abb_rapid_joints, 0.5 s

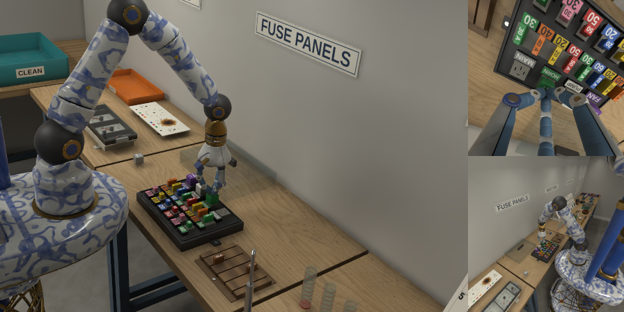R joints -13 30 -27 117 21 38 -118, 457 -67 89, -1 0 -100, 1 100 0, 3, tips 0 -9 147, 8 5 146, -9 5 146. Torso joints 541. Base. Camera -242 -1103 874, 52 71 -48, 82 -56 7
MoveAbsJ [-12.7,29.8,-26.6,117.4,21.2,37.7,-117.6], vmax, fine, tool0;
g_MoveTo 2.7;
Set_thumb [0.0,-9.2,146.5];
Set_index [7.7,4.5,146.5];
Set_middle [-8.6,4.8,146.3];
Set_torso [540.7];
Set_base [0.0,0.0,0.0];

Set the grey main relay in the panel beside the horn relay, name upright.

MoveAbsJ [-27.0,25.4,-27.7,121.3,19.3,37.6,-101.0], vmax, fine, tool0;
g_MoveTo 46.6;
Set_thumb [0.0,-32.1,146.5];
Set_index [27.6,16.5,146.2];
Set_middle [-28.2,15.8,146.1];
Set_base [0.0,-0.1,0.0];
